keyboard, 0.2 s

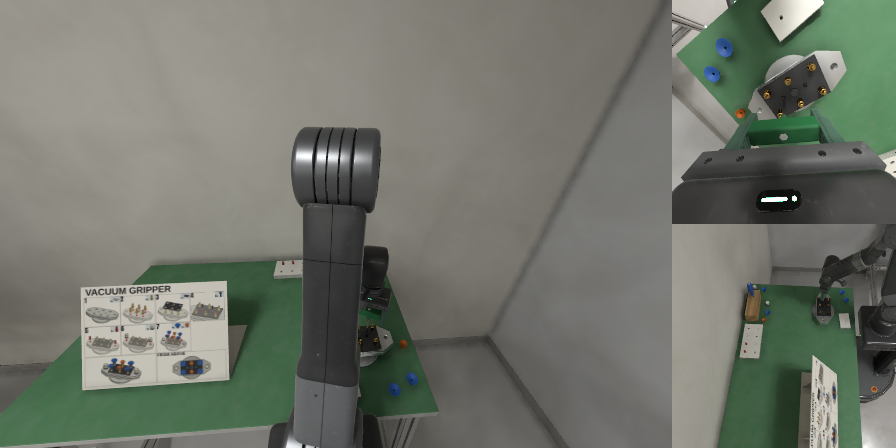R 102 599 473, 0 100 0, -93 0 37, 75. Base. Camera 1601, 0 49 87, 100 0 0

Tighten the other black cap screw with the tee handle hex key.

> r5 x10
